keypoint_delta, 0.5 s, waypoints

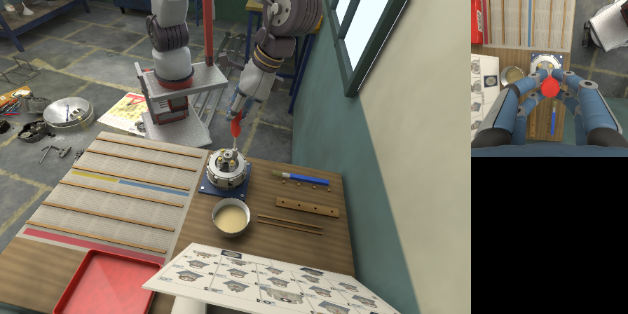R 24 369 438, -31 95 3, 10 0 100, 5, tips 18 -10 148, 18 11 148, -18 12 148, -18 -11 148. Camera 626, 4 77 64, 100 -5 0

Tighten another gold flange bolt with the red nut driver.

R500500500501501506500501495t500532477i500455465m500455464r500545464
